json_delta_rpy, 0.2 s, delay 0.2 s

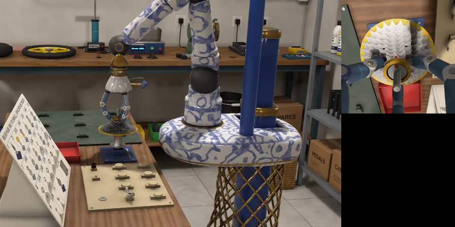R 385 30 145, 0 0 -100, 59 81 0, 47, tips 0 -32 147, 28 15 147, -27 15 147. Base. Camera 624 1814 689, -23 -93 -28, -97 22 4

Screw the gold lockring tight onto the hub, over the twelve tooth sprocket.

{"arm": {"position": {"x": -0.4, "y": 0.1, "z": -0.1}, "rotation": {"roll": 0.0, "pitch": 0.0, "yaw": 23.9}}}
